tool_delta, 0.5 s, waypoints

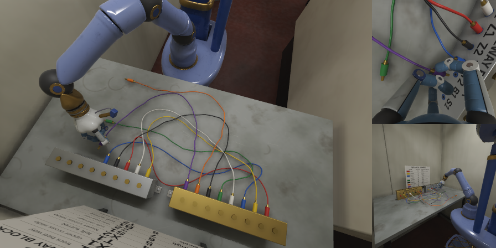R -289 617 164, 19 91 -38, -37 -29 -88, 19, tips 0 27 100, 12 4 130, -13 3 130. Base. Camera 676, 2 94 35, 100 -2 0

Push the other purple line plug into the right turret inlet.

R495517515499501500485t500500500i490499494m510499494 B500500500
